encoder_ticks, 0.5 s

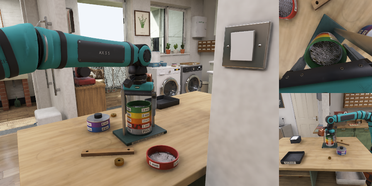R joints 1 22 72 0 85 -25, 883 -17 96, 0 0 -100, -40 92 0, 110. Base. Camera 324 -435 342, 78 58 -23, 59 -81 -2
2062,2302,2870,2049,3017,1766,110,0,0,2048

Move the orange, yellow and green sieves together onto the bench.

2062,2302,2886,2049,3001,1766,70,0,0,2048
